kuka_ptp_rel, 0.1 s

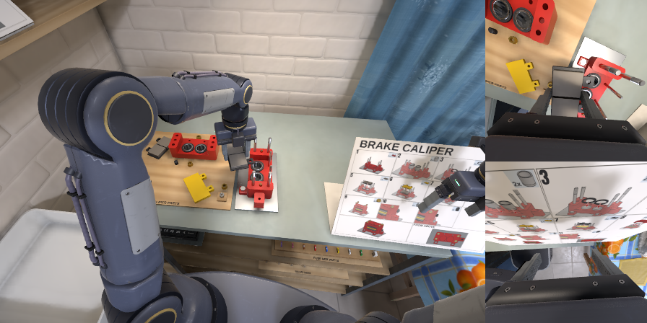R joints -33 13 -65 95 -5 69 -36, 382 -420 991, 0 0 -100, 12 -99 0, 100. L joints -31 32 -20 89 -10 67 42, 482 125 956, -2 0 -100, 42 -91 -1, 56. Torso joints 452. Base. Head 12 50. Camera 48 15 1461, 62 13 -77, 20 -98 0

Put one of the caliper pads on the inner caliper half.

L: PTP_REL {A1 -0.87, A2 1.62, A3 1.53, A4 -2.61, A5 -0.22, A6 1.66, A7 -2.18}
L: GRIP(46.4)
